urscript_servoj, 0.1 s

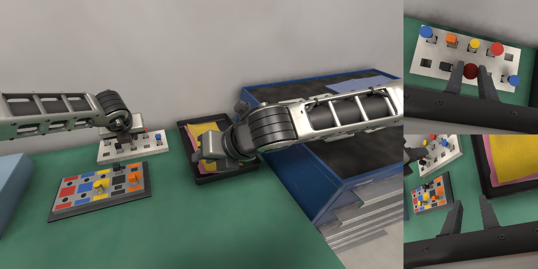R joints 93 62 -105 138 47 -55 -80, 411 -138 130, 56 32 -76, -5 -91 -42, 29. L joints 96 9 -118 69 -108 51 70, 627 34 76, 54 -3 -84, -5 -100 0, 24. Torso joints 404. Base. Head -20 40. Camera 120 -29 466, 72 -26 -64, -34 -94 0
servoj([1.6250, 1.0825, -1.8396, 2.4005, 0.8215, -0.9646, -1.3905]) # right
rq_move(188) # right
servoj([1.6676, 0.1517, -2.0528, 1.2005, -1.8816, 0.8955, 1.2279]) # left
rq_move(199) # left
set_torso([0.404])
set_base([0.000, 0.000, 0.0000])
set_head([-0.3501, 0.6976])

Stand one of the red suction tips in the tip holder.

servoj([1.7199, 0.1823, -2.0274, 1.2481, -1.8497, 0.9355, 1.2081]) # left
rq_move(255) # left
set_base([0.000, 0.000, -0.0003])
